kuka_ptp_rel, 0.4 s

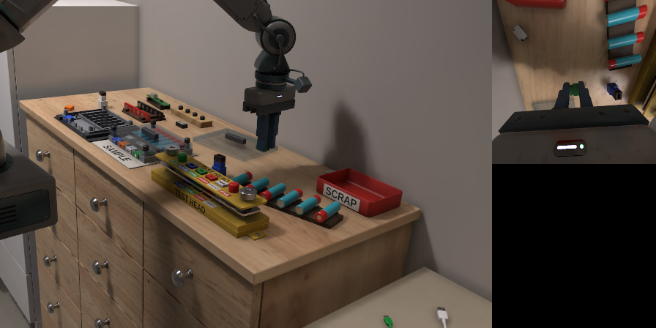R joints -1 46 -27 88 23 52 53, 610 -169 965, 0 -1 -100, -100 -6 0, 17. Torso joints 585. Base. Camera -175 -923 1336, 65 67 -36, 74 -67 7

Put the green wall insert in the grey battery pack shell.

PTP_REL {A1 -6.47, A2 -7.84, A3 5.77, A4 11.89, A5 -10.41, A6 -5.53, A7 -19.56}
GRIP(0.0)
